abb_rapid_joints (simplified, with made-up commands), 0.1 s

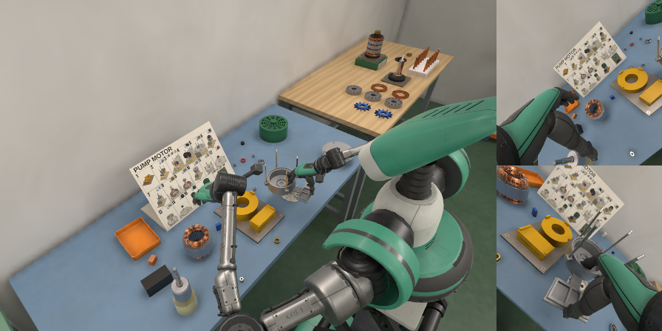R joints 52 68 -69 134 -148 65 -118, 416 -167 132, 4 1 -100, 98 17 4, 79, tips 15 -2 125, 23 96 127, 6 89 126, -10 43 56, -22 42 51. L joints 75 72 -53 123 72 -80 39, 465 239 331, 0 0 -100, -99 16 0, 96, tips 15 12 123, 21 -106 124, 4 -106 125, -13 -107 122, -28 -104 102. Torso joints 295. Base. Camera -24 636 1056, 50 -55 -66, -76 -65 -3
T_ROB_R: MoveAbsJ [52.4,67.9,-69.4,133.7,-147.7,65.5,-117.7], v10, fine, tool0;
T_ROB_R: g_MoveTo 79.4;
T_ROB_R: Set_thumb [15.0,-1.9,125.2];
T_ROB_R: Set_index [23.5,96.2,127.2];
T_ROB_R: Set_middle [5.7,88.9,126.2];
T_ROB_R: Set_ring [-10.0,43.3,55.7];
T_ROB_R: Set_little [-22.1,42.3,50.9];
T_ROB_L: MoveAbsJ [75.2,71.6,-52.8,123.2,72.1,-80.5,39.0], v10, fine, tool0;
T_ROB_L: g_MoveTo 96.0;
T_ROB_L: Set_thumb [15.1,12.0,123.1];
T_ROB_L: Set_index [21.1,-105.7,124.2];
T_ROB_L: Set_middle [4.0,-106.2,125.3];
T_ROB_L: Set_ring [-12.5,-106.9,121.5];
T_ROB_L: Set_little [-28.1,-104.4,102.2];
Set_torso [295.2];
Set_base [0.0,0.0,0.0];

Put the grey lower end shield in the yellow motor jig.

T_ROB_R: MoveAbsJ [56.2,54.2,-71.6,127.3,-151.6,74.2,-113.3], v600, fine, tool0;
T_ROB_R: g_MoveTo 64.2;
T_ROB_R: Set_thumb [18.0,46.1,120.1];
T_ROB_R: Set_index [23.4,81.4,129.3];
T_ROB_R: Set_middle [5.5,65.6,121.5];
T_ROB_R: Set_ring [-10.1,43.5,55.6];
T_ROB_R: Set_little [-21.7,42.3,50.8];
T_ROB_L: MoveAbsJ [75.2,71.9,-52.7,123.3,72.3,-80.4,39.0], v20, fine, tool0;
Set_base [-0.1,0.3,0.0];
